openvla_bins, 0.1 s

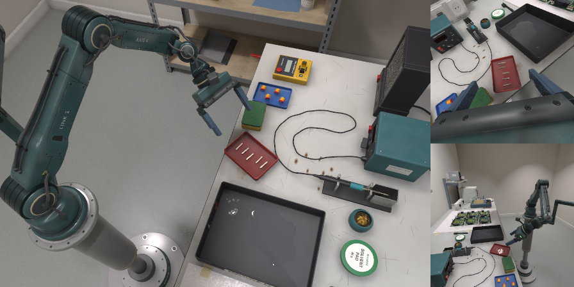R 50 -70 917, 56 79 27, -73 62 -30, 110. Camera 892, -7 -50 -86

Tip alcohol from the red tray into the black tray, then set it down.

done
